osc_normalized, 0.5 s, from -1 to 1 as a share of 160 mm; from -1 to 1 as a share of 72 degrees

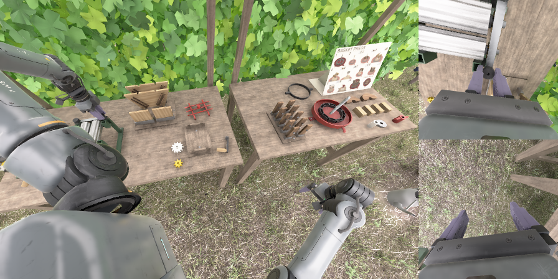R 628 -132 62, 0 0 -100, 0 100 0, 94. L -27 771 166, 0 0 -100, 36 93 0, 25. Base. Head 57 60. Camera 196 56 744, 27 42 -87, 84 -54 0

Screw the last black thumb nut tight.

[0.000, 0.000, 0.000, 0.000, 0.000, 0.000, -1.00, 0.000, 0.001, 0.002, -0.001, 0.000, -0.418, 0.59, 0.000, 0.000, 0.000, 0.000, 0.000]
